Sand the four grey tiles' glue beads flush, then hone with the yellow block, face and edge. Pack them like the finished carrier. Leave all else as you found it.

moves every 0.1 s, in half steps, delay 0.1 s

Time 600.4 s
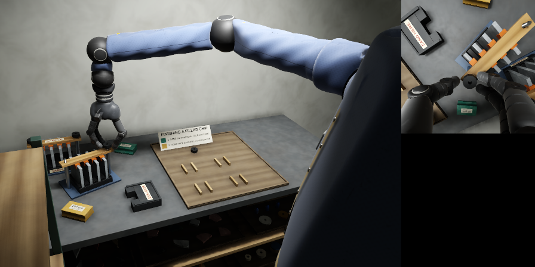C527 R420661536500600500401500488035t500470677i515528678m485528678e525550545

R500496500500402502500
R500496498500404502500
R500496498502402500500e488476490
R500496498502400500500
R498496498502400500500
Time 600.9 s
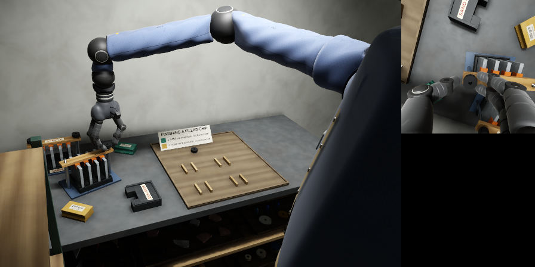C527 R419661537500600500451500413035t500470677i515528678m485528678e524543544

R500498498500400500500e486476486
R498494498500400502500
R500496498502398502500
R499496496502398500500
R499496496502400500500e480470479
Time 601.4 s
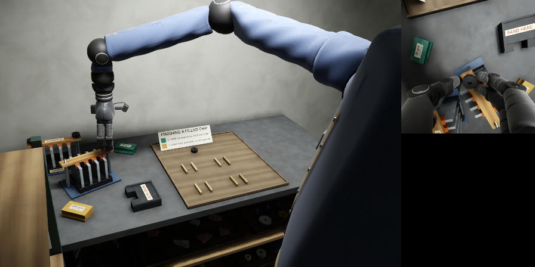C527 R419661537500600500542500409035t500470677i515528678m485528678e522535541

R497496494500398500500
R499496496500398500500
R499496496500396502500
R499496494500396502500e482472478
R499496494502396502500
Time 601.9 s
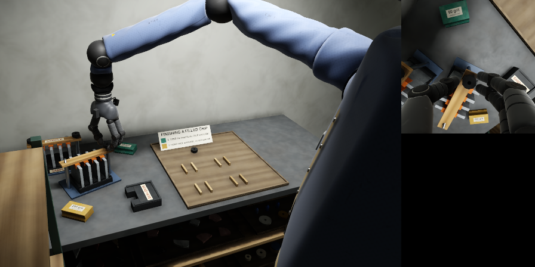C527 R418661536500600499597500475035t500470677i515528678m485528678e519525536

R501496494502394502500
R501496494502392500500e477470469
R501496494500392500500
R501496494500394500500
R504498497502398502500
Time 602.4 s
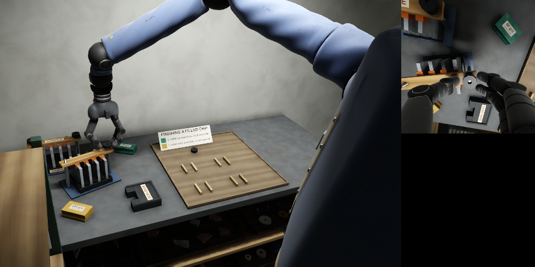C527 R418661536500600500573500568035t500470677i515528678m485528678e515515529

R503498495500400502500e484484478
R503500495500404500500e490500489
R504500497502408500500e494512499
R504500497500432500500
R502498498500470500500
